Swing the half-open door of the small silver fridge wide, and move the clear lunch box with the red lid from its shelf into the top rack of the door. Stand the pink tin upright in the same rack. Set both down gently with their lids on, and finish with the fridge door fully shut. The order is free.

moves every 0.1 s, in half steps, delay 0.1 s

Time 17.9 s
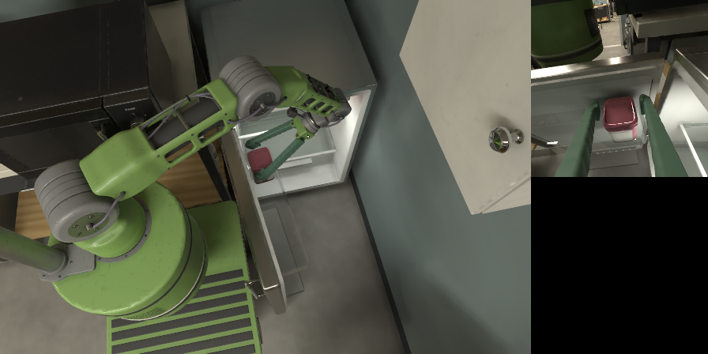C565 R468771392422558477472501596102e477653375

R549444514500516500500
R560468517500526500500
R564490519500534500500
R562506520502536499500
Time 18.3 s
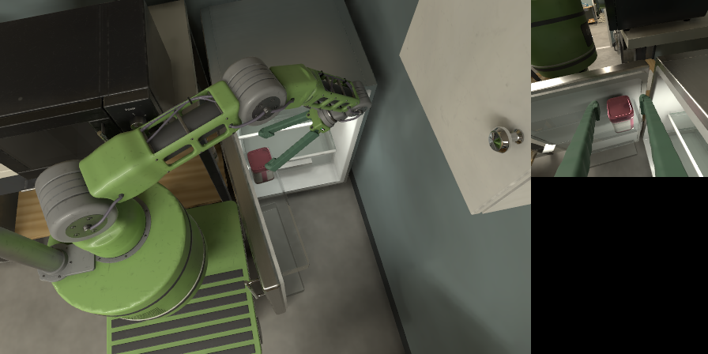C565 R479759395421559486483501599102e480648369

R559512523502536499500
R556514525502536499500
R552520527503538500536
R548524528503538500500
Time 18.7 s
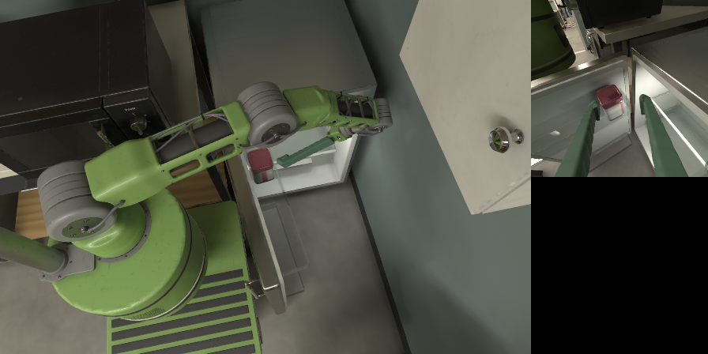C565 R494761401421560511514500599102e485657360

R545528530504536499500
R540534534504536499500
R540538534503538500500
R537538534504538502500
